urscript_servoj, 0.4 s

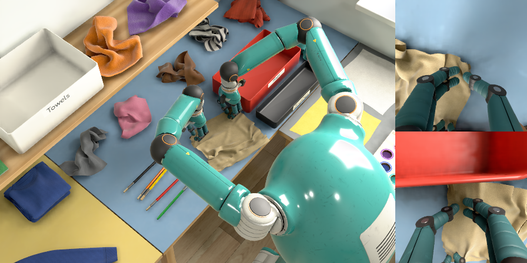R joints 118 66 -98 106 -84 69 64, 503 -177 28, -1 1 -100, -100 1 1, 6, tips 0 -12 146, 12 11 147, -12 11 147. L joints 124 33 -97 80 -78 71 70, 536 -18 28, 0 0 -100, 100 -1 0, 5, tips 0 12 146, 12 -11 146, -12 -10 146. Torso joints 364. Base. Camera -223 768 1614, 39 -41 -82, -76 -65 -4
servoj([2.0682, 1.1529, -1.7159, 1.8536, -1.4640, 1.2006, 1.1225]) # right
rq_move(244) # right
set_thumb([0.000, -0.012, 0.146]) # right
set_index([0.012, 0.011, 0.147]) # right
set_middle([-0.012, 0.011, 0.147]) # right
servoj([2.1583, 0.5786, -1.7002, 1.3975, -1.3607, 1.2380, 1.2228]) # left
rq_move(244) # left
set_thumb([0.000, 0.012, 0.146]) # left
set_index([0.012, -0.011, 0.146]) # left
set_middle([-0.012, -0.010, 0.146]) # left
set_torso([0.364])
set_base([0.000, 0.000, 0.0000])

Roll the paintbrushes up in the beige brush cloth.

servoj([2.0603, 1.1486, -1.7182, 1.8510, -1.4712, 1.1940, 1.1242]) # right
servoj([2.1546, 0.5762, -1.7075, 1.4033, -1.3741, 1.2267, 1.2418]) # left
rq_move(243) # left
set_index([0.012, -0.011, 0.147]) # left
